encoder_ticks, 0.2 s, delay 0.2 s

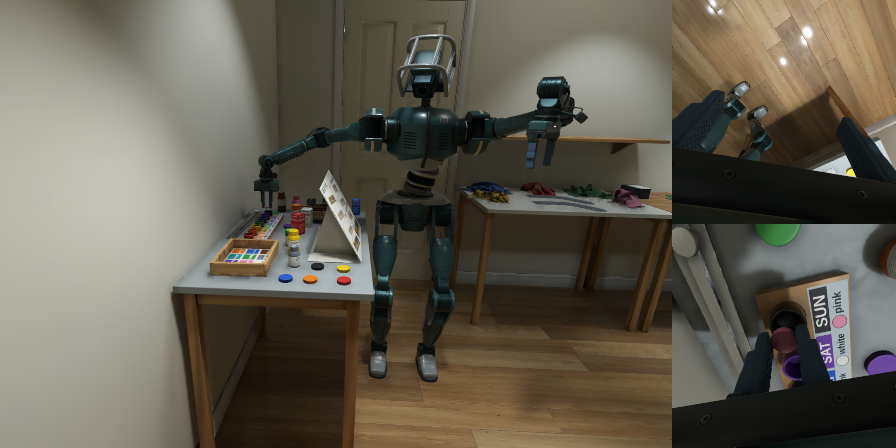R joints 102 137 -117 77 -94 68 -59, -23 -703 853, 1 -2 -100, -3 100 -2, 24. L joints 110 41 -95 75 102 -102 -100, 533 270 1161, 0 1 -100, 71 -71 0, 110. Torso joints 445. Base. Camera 1679 -251 1299, -95 -7 -29, -7 100 2
3204,3609,715,2922,976,2826,1375,24,3301,2519,968,2907,3211,887,905,110,445,0,0,2048

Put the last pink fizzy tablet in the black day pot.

3217,3612,689,2915,977,2814,1370,20,3301,2519,968,2907,3210,887,905,110,445,0,0,2048
